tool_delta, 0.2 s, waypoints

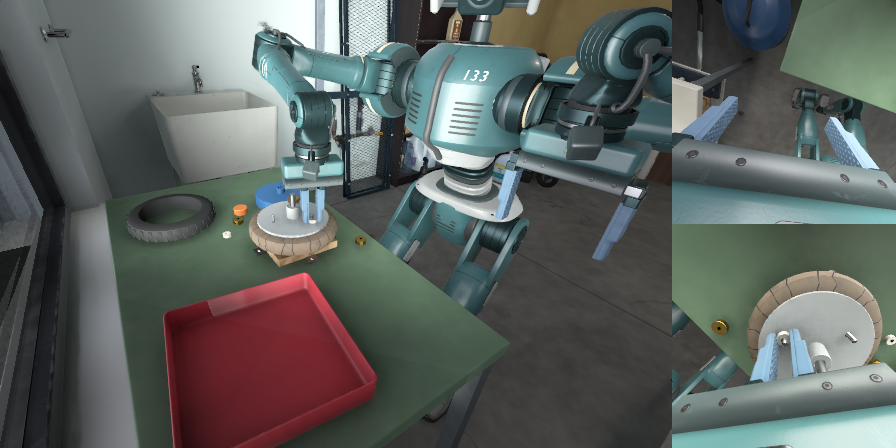R -38 334 588, 0 100 0, -96 0 -27, 16. L 284 216 365, 2 100 0, -64 1 77, 110. Base. Camera 412, 2 52 86, 100 -3 0

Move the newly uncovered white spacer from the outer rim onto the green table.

R500501476500500500497 L500500500499501500500 B500500500
